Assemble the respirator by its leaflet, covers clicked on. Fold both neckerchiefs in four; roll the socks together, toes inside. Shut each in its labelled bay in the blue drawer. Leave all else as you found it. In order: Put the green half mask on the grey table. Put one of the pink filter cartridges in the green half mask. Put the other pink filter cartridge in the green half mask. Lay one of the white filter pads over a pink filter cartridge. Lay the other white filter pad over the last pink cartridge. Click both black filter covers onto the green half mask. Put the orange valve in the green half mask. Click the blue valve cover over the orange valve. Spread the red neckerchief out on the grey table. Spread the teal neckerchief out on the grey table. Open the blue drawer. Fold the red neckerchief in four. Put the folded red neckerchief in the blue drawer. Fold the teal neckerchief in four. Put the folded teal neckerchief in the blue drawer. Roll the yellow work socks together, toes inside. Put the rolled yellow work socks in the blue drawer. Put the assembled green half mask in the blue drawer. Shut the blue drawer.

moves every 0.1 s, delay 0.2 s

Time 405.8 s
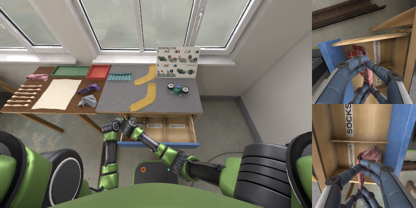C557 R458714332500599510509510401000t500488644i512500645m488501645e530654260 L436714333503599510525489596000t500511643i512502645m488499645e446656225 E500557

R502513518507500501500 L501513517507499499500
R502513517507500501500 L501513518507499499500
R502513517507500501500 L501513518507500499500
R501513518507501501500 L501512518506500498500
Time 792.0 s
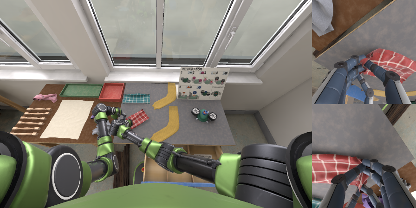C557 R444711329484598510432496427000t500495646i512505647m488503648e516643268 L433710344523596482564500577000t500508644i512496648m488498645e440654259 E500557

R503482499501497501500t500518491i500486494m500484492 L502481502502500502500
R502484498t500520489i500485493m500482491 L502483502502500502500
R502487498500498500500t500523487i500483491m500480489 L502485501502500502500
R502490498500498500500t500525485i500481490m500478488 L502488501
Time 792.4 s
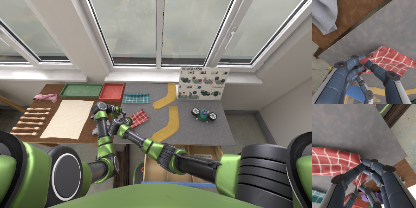C557 R445705329482598511435496424000t500495646i512505647m488503648e518645266 L433703345519597484564500577000t500508644i512496648m488498645e440654258 E500557

R502493498t500527483i500479489m500476487
R502497498
hold
hold
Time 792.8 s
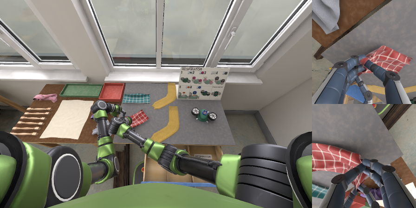C557 R445702329482598510436497423000t500495646i512504647m488503648e519645266 L434701345518597485564500577000t500508644i512496648m488498645e441654258 E500557

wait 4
R503496500500499500500 L501495502501498501500
R506492503501497500500 L503490502501497501500
R509488505502495500500 L505485503502495500500
R511485507502493500500 L506482503502494500500
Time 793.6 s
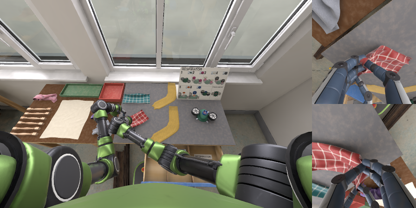C557 R446700330482598511438497422000t500495646i512504647m488503648e519645266 L434699345518597486562500578000t500508644i512496648m488498645e441654258 E500557

R511482508502492500500 L507481504503494500500
R511481508502492500500 L508480504502494500500
R511480508503492500500 L508479503502493500500
R511480509503492500500 L507479503502493500500
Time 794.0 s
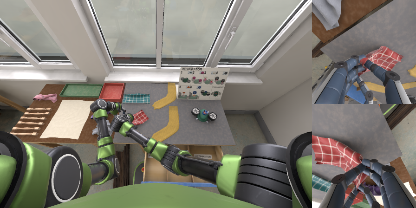C557 R449694333481597511445499416000t500495646i512504647m488503648e522647265 L436693347519598490557497582000t500508644i512496648m488498645e441654257 E500557

R511480508503491500500t500525485i500482490m500479488 L507480502503493500500
R511481508503491500500t500519489i500486493m500483491 L507480502503493500500
R510481507503491500500t500514493i500490495m500487494 L506480501502493500500
R510481507503492500500 L506480501502493500500
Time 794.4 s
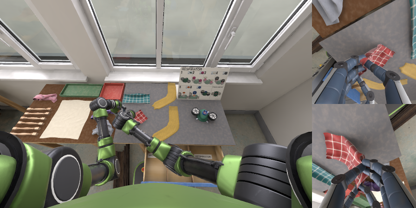C557 R452689336480597512453501412000t500495646i512504647m488503648e526648265 L438687348519598494550495586000t500508644i512496648m488498645e442655255 E500557

R509482507503492500500 L506481501502493500500
R509482507503492500500 L505481501502493500500
R509482506503491501500 L505481500502493500500
R508482506503491501500 L505482499503493500500
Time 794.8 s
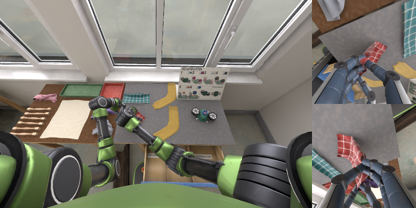C557 R455683338479597514462505408000t500495646i512504647m488504648e528649265 L440680349520598498543493590000t500508644i512496648m488498645e442655255 E500557

R508482505503491500500 L505482499503493500500
R508483505503492500500 L505482499503493500500
R507483505503492500500 L504482499502493500500
R507483505503492500500 L504483499502493500500
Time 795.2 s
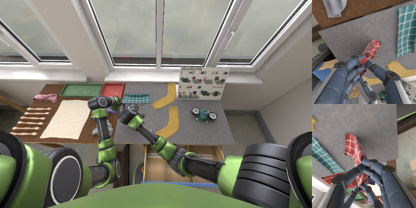C557 R457677341477596514471507404000t500495646i512504647m488504648e530650264 L441674349520598503535490593000t500508644i512496648m488498645e443655253 E500557

R506484505502491500500 L503483498502493500500
R506484504502491500500 L503483497502494500500
R505484504503492500500 L503483497502494500500
R505484503503492500500 L503484497502493500500
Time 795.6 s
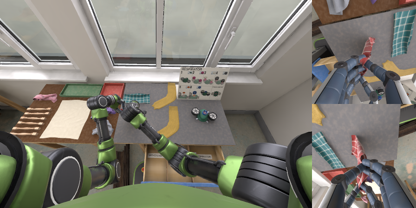C557 R459671343476596515481510402000t500495646i512504647m488504648e531650265 L442669349519598507528488595000t500508644i512496648m488498645e443655253 E500557

R504485503503492500500 L503484496502493500500
R504485503503491500500 L503485496502493501500
R503485503503491501500 L503485496503493501500
R503485503503492501500 L502485496503493500500
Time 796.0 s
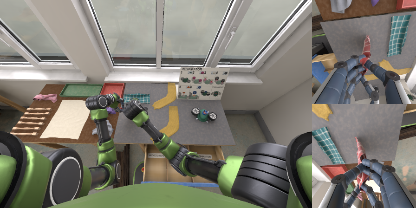C557 R460666344474595515491513401000t500495646i512504647m488504648e532650265 L442664348519598510520486597000t500508644i512496648m488498645e444655252 E500557

R503487502502492500500 L502486496502494500500
R502488501502493500500 L501488496502495500500
R502491501502494500500 L501491496501496500500
R501493500 L500493496501497500500
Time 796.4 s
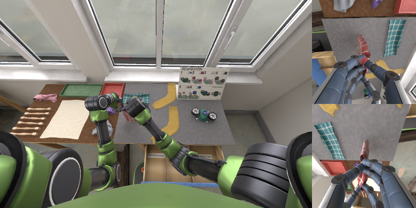C557 R461662345472595515500516401000t500495646i512504647m488504648e533650266 L443659347517597515513483598000t500508644i512496647m488498645e444655251 E500557

R501495500501498500500
hold
R501499499500499500500
hold
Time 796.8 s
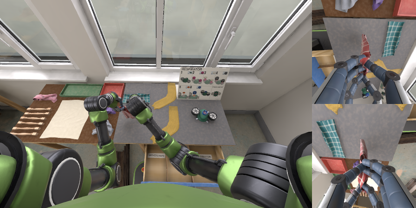C557 R461660345472595516503517402000t500495646i512504647m488504648e533650266 L443658346517597516511482598000t500508644i512496647m488498645e444655250 E500557

hold
hold
hold
hold
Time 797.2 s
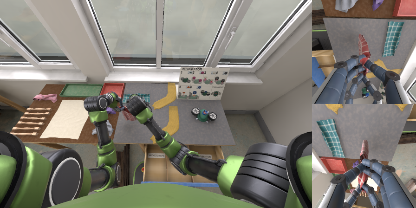C557 R461660345472595515504517402000t500495646i512504647m488504648e533650266 L443658346517597516511482598000t500508644i512496647m488498645e444655250 E500557

hold
hold
hold
hold
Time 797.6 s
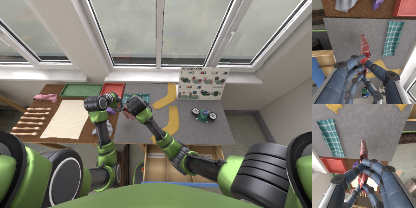C557 R461660345472595515504517402000t500495646i512504647m488504648e533650266 L443658346517597516511482598000t500508644i512496647m488498645e444655250 E500557

hold
hold
hold
hold
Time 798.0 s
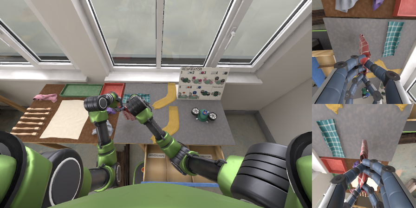C557 R461660345472595515504517402000t500495646i512504647m488504648e533650266 L443658346517597516511482598000t500508644i512496647m488498645e444655250 E500557

hold
hold
hold
hold
hold
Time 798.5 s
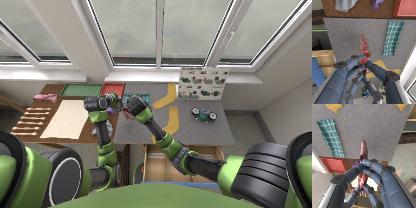C557 R461660345472595515504517402000t500495646i512504647m488504648e533650266 L443658346517597516511482598000t500508644i512496647m488498645e444655250 E500557

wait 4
B499499500
B493495500
B485489500
B476482500
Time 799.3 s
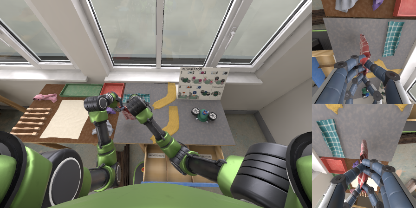C557 R461661345472595515504517402000t500495646i512504647m488504648e534650265 L443658346517597515511483598000t500508644i512496647m488498645e445655249 E500557

B468477500
B460472500
B454467500
B450464500
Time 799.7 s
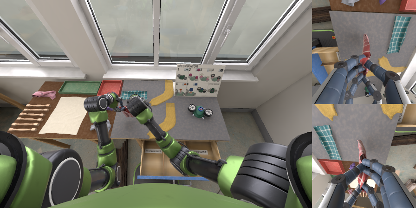C558 R466661339472595516503517402000t500495646i512504647m488504648e536651261 L448658339517597516511482598000t500508644i512496647m488498645e447656246 E500557

B448462500
B447461500
B447461500
B449463500
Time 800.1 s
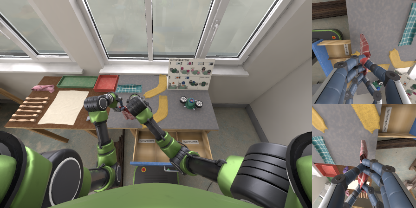C556 R466660342472595516503517402000t500495646i512504647m488504648e537650262 L447657343517597515512482598000t500508644i512496647m488498645e448655247 E500557

B453466500
B458469500
L499500501 B463474499
B471479499
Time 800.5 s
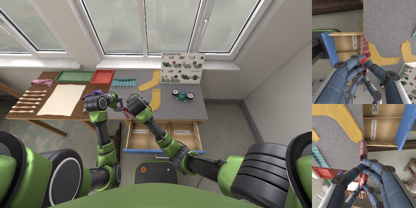C557 R465660341472595516504517402000t500495646i512504647m488504648e537650262 L447658341517597516511482598000t500508644i512496647m488498645e448655246 E500557

B479485500
B488491501
hold
hold
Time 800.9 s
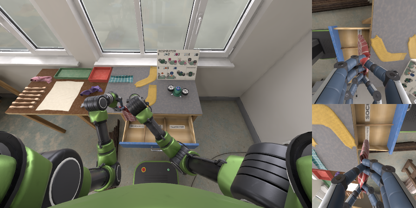C557 R460665345472595516504518402000t500495646i512504647m488504648e532655267 L442662346517597516510482598000t500508644i512496647m488498645e443660251 E500557

hold
hold
hold
hold
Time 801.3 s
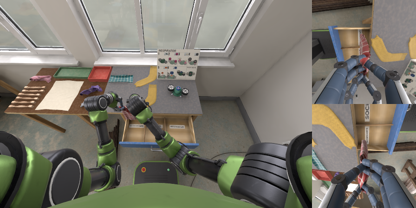C557 R460666346472595515504517402000t500495646i512504647m488504648e532655266 L442663347517597516510482598000t500508644i512496647m488498645e443660250 E500557

hold
hold
hold
hold
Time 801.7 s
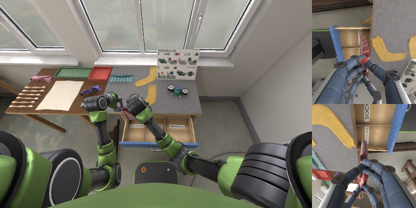C557 R460666346472595515504517402000t500495646i512504647m488504648e532655267 L441663347517597516510482598000t500508644i512496647m488498645e443660251 E500557

hold
hold
hold
R501500499 L501500499
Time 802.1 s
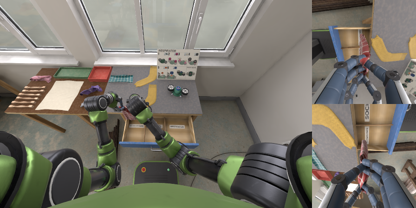C557 R460666346472595515504517402000t500495646i512504647m488504648e532655267 L442663347517597516510482598000t500508644i512496647m488498645e443660251 E500557

R501505499e500505501 L501505499e500505501
R501513499e500513501 L501513499e500513501
R501522499e500521500 L501521499e500521500
R501527499e501525500 L501526499e500525499
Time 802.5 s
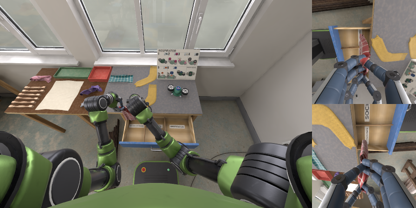C557 R460667346472595515504517402000t500495646i512504647m488504648e532657267 L442664347517597516510482598000t500508644i512496647m488498645e443662250 E500557

R501527499e500526500 L501527499e500526500
R501522499e499526501 L500523499e500526502
R501514499e499518502 L500514499e499518503
hold
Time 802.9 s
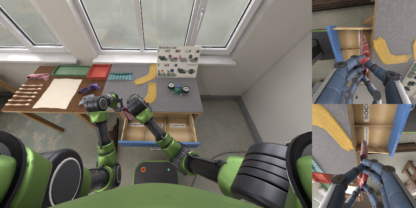C557 R458667345472595515504517402000t500495646i512504647m488504648e530655265 L440664346517597516511482598000t500508644i512496647m488498645e441660249 E500557

hold
hold
hold
hold
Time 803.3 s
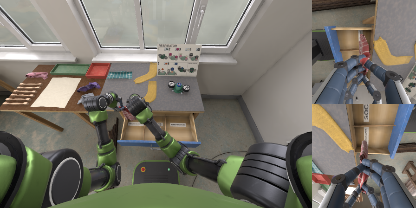C558 R459664344472595515504517402000t500495646i512504647m488504648e531653265 L440661345517597516510482598000t500508644i512496647m488498645e442658248 E500557

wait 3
L501499499
hold
R501500498 L501500498
R501502494500500501500 L501503494500500501500
R501506490 L502507489500499502500
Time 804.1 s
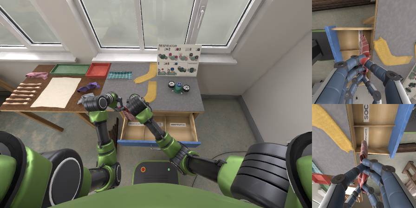C558 R459664344472595515504517402000t500495646i512504647m488504648e531653265 L440661345517597516510482598000t500508644i512496647m488498645e442658249 E500557

R502509485500500502500 L503511485
R503512482500500502500 L503513482500499503500
R503513480499499503500 L503515479500499503500
R503514479499499503500 L503515478500499503500
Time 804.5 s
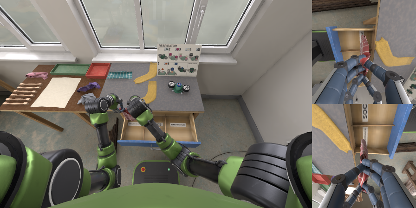C558 R459666340471594515504517402000t500495646i512504647m488504648e534655261 L441663341515598516510483598000t500508644i512496647m488498645e444658242 E500557

R502514478499499503500 L503516478499499503500
R502515478499500503500 L503517478499499503500
R503515478499500503500 L503517478500499504500
R503515478 L503517478500499504500
